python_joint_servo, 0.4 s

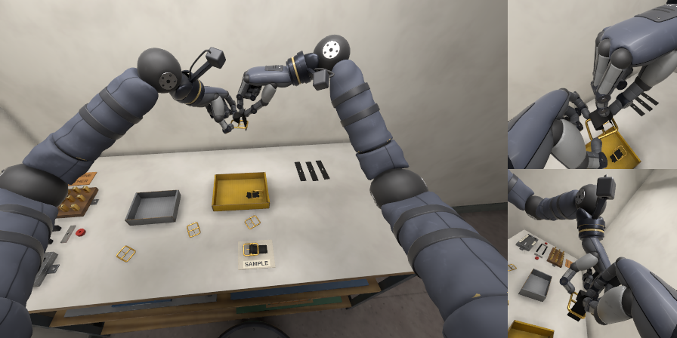R joints 68 13 -31 77 90 -80 -34, 586 22 362, 2 45 -89, 11 89 45, 0, tips 16 40 123, 17 55 124, 7 45 63, -10 43 56, -22 41 51. L joints 74 34 -54 99 67 -76 58, 588 53 317, -9 -44 -89, -99 16 2, 21, tips 18 -21 107, 17 -70 108, 6 -44 67, -10 -41 60, -21 -40 54. Torso joints 768. Base. Head 0 46. Camera 131 0 620, 69 0 -72, 0 -100 0
right.servo_j([1.179, 0.232, -0.550, 1.348, 1.572, -1.404, -0.591])
right.gripper.move(0.000)
right.move_thumb(0.016, 0.040, 0.123)
right.move_index(0.017, 0.055, 0.124)
right.move_middle(0.007, 0.045, 0.063)
right.move_ring(-0.010, 0.043, 0.056)
right.move_little(-0.022, 0.041, 0.051)
left.servo_j([1.299, 0.588, -0.947, 1.734, 1.175, -1.334, 1.007])
left.gripper.move(0.021)
left.move_thumb(0.018, -0.021, 0.107)
left.move_index(0.017, -0.070, 0.108)
left.move_middle(0.006, -0.044, 0.067)
left.move_ring(-0.010, -0.041, 0.060)
left.move_little(-0.021, -0.040, 0.054)
torso.move(0.768)
base.move(0.000, 0.000, 0.000)
head.move(0.001, 0.804)

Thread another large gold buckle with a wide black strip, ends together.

right.servo_j([1.183, 0.225, -0.560, 1.342, 1.570, -1.394, -0.590])
right.move_thumb(0.016, 0.046, 0.121)
right.move_index(0.018, 0.049, 0.122)
left.servo_j([1.299, 0.589, -0.947, 1.734, 1.176, -1.335, 1.007])
left.gripper.move(0.017)
left.move_thumb(0.017, -0.023, 0.106)
left.move_index(0.018, -0.066, 0.106)
left.move_little(-0.021, -0.041, 0.053)
